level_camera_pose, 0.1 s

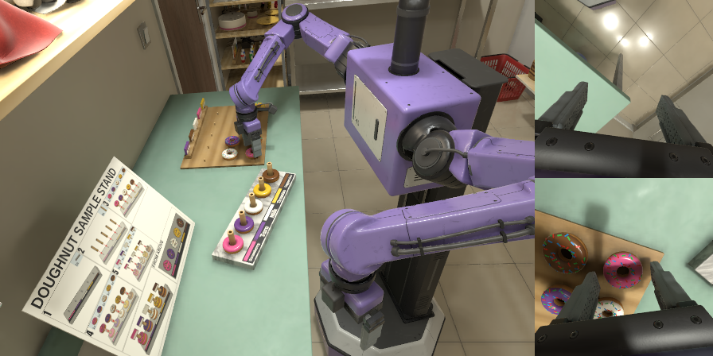R -125 736 1026, 0 100 0, 45 0 -89, 70. L 82 609 321, 0 100 0, 51 0 -86, 94. Base. Camera 780, -6 65 76, 100 10 0
R469684507500600500545500411070 L520652330500600500551500414094 B500500500

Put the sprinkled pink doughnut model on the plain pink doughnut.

R469689507
